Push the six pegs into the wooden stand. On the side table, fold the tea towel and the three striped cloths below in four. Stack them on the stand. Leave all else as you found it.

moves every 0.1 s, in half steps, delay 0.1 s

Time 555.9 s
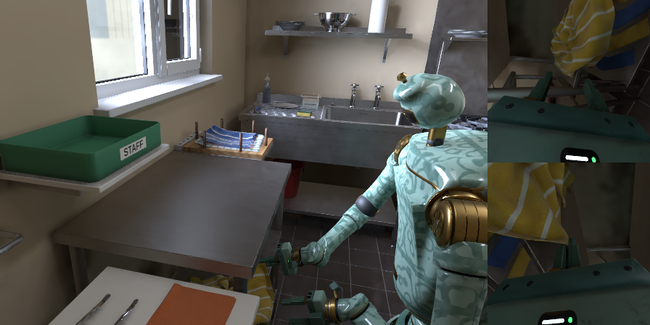C520 R520703535408533522468406511002e624653559 L538698465414538535535593486060e602659378

R503498511504500498500
R502498504
hold
hold
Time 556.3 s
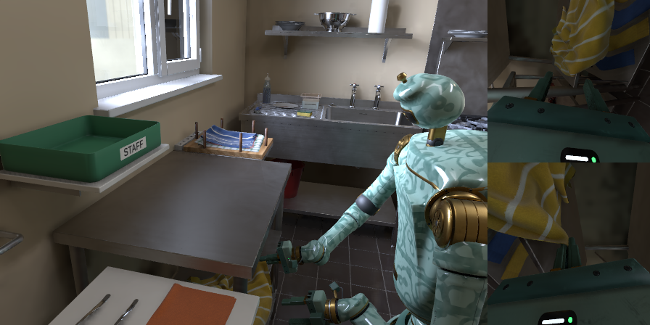C520 R521703537409534523467406509002e625652560 L538698465414538535535593486060e602659378

hold
hold
hold
hold
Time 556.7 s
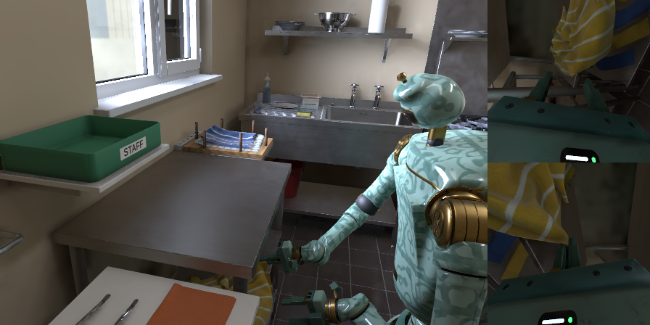C520 R521703537409534523467406509002e625652560 L538698465414538535535593486060e602659378

hold
hold
hold
hold
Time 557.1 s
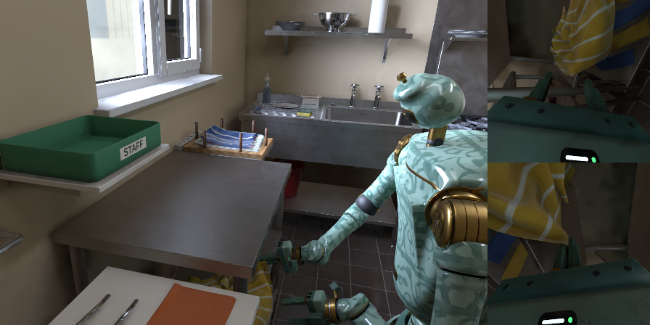C520 R521703537409534523467406509002e625652560 L538698465414538535535593486060e602659378

hold
hold
hold
hold
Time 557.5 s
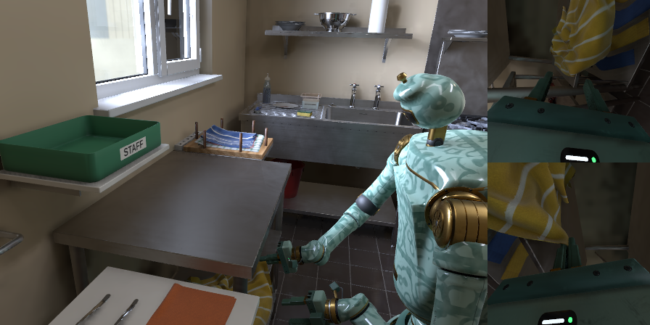C520 R521703537409534523467406509002e625652560 L538698465414538535535593486060e602659378

hold
hold
hold
hold
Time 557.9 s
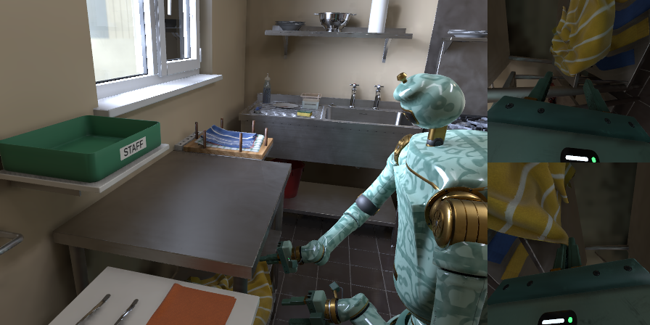C520 R521703537409534523467406509002e625652560 L538698465414538535535593486060e602659378

hold
R514494497506498500500 L508500497504498498500
R530490492511498500500e516496512 L514502494510496498500
R544482486514496500500 L522502491517494497500
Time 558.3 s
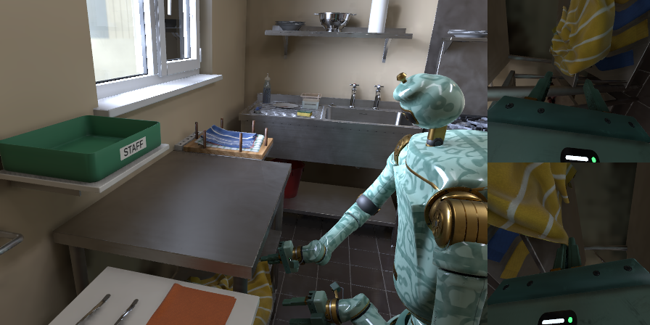C520 R523702537409533523467406506002e626652561 L539698465414538535536593488060e603659378

R551476482517494500500 L527504490521492495500
R553472479520494500500 L528506491522490494500
R550470476523494499500 L528508491522490494500
R543468475524494501500 L527508492525490494500
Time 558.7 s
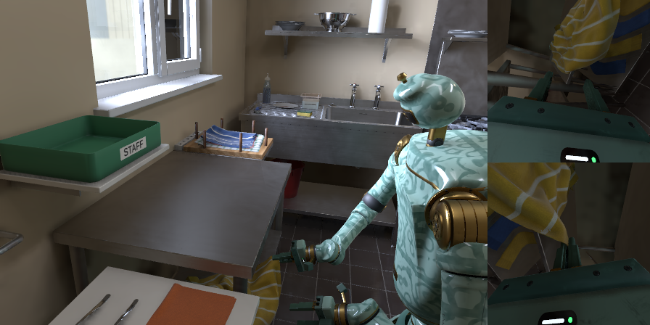C520 R534697533408531524466406492002e633651564 L545700463414535536540592505060e608659376

R538464475525494499500 L522508494525490494500
R531460477528496497500 L520510497527492492500
R528458474528498494500 L517510497527492492503
R523458470527498495500e501506490 L517510497525492491500
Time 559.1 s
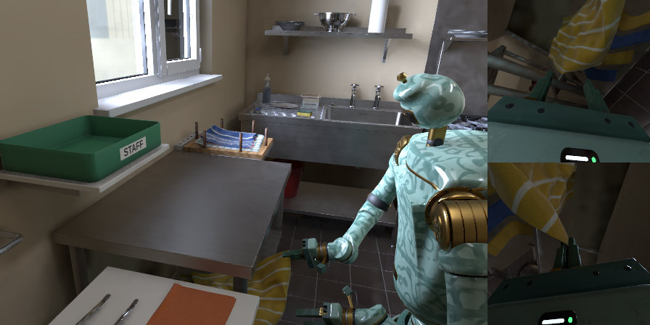C520 R542689527408529526464411472002e637651565 L549702462413533536544586526061e614659376

R519454466528498497500e497508486 L516510498527494490500
R513452466530498495500e494512480 L514512500528494491500
R511454466528500494500e491516475 L513512501527492492500
R504454467528500494500 L510510501527492492500
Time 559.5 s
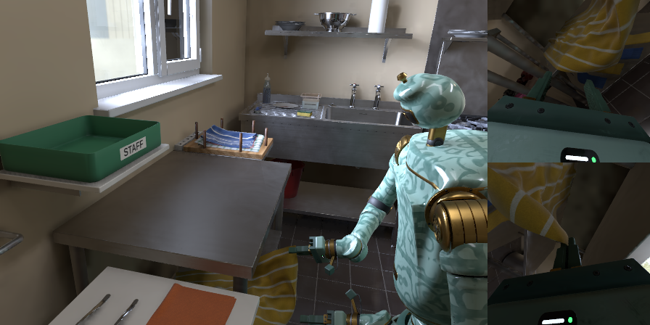C520 R546679520409527531461421454002e637652562 L553704461413532539548576545063e617659375

R498454468527500492500 L510508501527492492503
R496456469524504490500 L510510501525492491500e502500504
R495456470524508487500 L510510504525492491500
R491456469524508487500 L509508505525492491500
